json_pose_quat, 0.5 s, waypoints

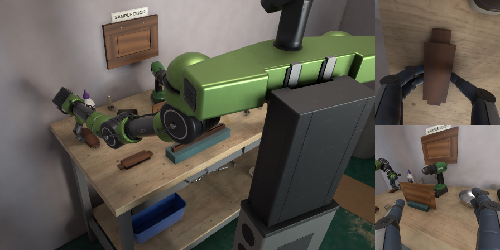R 600 -181 1073, 76 64 -10, 65 -76 0, 126, tips 0 -75 146, 12 74 147, -12 74 147. L 695 429 919, 0 0 -100, 27 -96 0, 43, tips 0 29 144, 12 -31 146, -12 -31 146. Base. Camera -541 526 1859, 73 -35 -59, -40 -91 4
{"right": {"position": [0.600, -0.181, 1.073], "rotation": [0.228, -0.697, -0.256, -0.630], "gripper": 0.126, "thumb": [0.000, -0.075, 0.146], "index": [0.012, 0.074, 0.147], "middle": [-0.012, 0.074, 0.147]}, "left": {"position": [0.695, 0.429, 0.919], "rotation": [0.000, 0.991, 0.137, 0.000], "gripper": 0.043, "thumb": [0.000, 0.029, 0.144], "index": [0.012, -0.031, 0.146], "middle": [-0.012, -0.031, 0.146]}, "base": [0.000, 0.000, 0.000]}

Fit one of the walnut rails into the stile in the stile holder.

{"left": {"position": [0.696, 0.430, 0.950], "rotation": [-0.042, 0.990, 0.137, -0.006], "gripper": 0.027, "thumb": [0.000, -0.003, 0.130], "index": [0.012, -0.002, 0.137], "middle": [-0.012, -0.002, 0.136]}}
